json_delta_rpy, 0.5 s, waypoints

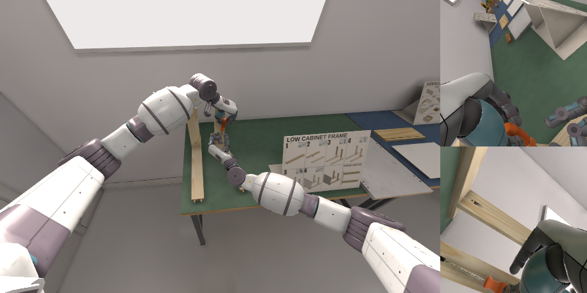R 743 19 980, 98 -16 13, 14 97 18, 9, tips 21 37 153, 24 78 155, 8 54 93. L 791 7 1040, 31 15 -94, -29 96 6, 15, tips 22 -41 153, 33 -75 154, 9 -77 154. Base. Head 2 46. Camera 125 3 1538, 69 3 -72, 4 -100 0

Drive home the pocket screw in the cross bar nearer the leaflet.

{"right": {"position": {"x": -0.1, "y": 0.0, "z": 0.1}, "thumb": {"thumb_x": -0.1, "thumb_y": -0.5, "thumb_z": 0.0}, "index": {"index_x": 0.0, "index_y": 0.4, "index_z": 0.7}, "middle": {"middle_x": 0.5, "middle_y": -0.5, "middle_z": -0.4}}, "left": {"position": {"x": 2.6, "y": 1.1, "z": -9.0}, "rotation": {"roll": 0.0, "pitch": 0.3, "yaw": -0.2}, "grip": 0.00, "thumb": {"thumb_x": 1.7, "thumb_y": -17.8, "thumb_z": -6.2}, "index": {"index_x": -1.2, "index_y": 9.4, "index_z": -3.4}, "middle": {"middle_x": -0.4, "middle_y": 9.3, "middle_z": -4.3}}, "base": {"forward": 0.1, "left": 0.1, "turn_left": 0.0}}
